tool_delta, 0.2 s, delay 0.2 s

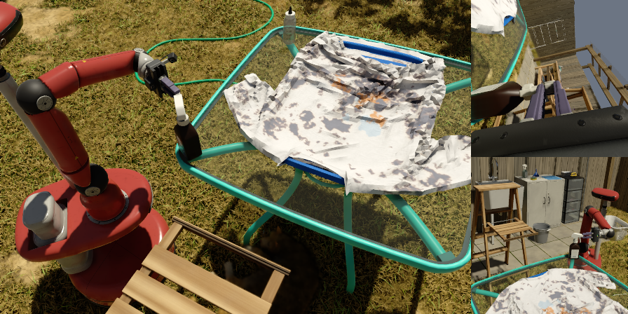R -237 719 862, 65 5 -76, 3 -100 -4, 16. Camera 1633, -6 77 64, 100 7 0

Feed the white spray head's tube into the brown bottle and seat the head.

R500498501501500500484
